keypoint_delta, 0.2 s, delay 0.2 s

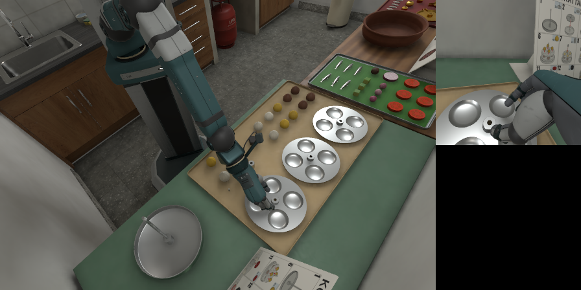R 63 640 274, 46 88 5, 11 0 -99, 24, tips 15 20 124, 15 74 126, 6 44 75. Camera 705, -11 79 60, 99 14 0

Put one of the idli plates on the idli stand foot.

R507515503498501504500501496t500499500i500500500m500500500
